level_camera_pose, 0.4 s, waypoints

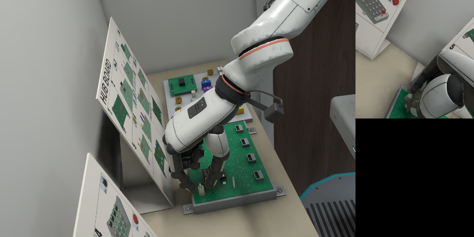R -41 514 509, -3 100 -1, -99 -3 -10, 6, tips 21 47 176, 22 86 178, 9 62 105, -14 57 93, -30 56 85. Camera 561, -10 57 82, 99 17 0
R490628377497600499401497490006t500500500i500500500m500500500r500500500l500500500

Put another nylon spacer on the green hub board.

R491620394498600499400498494006m500500501r500500501l500500499
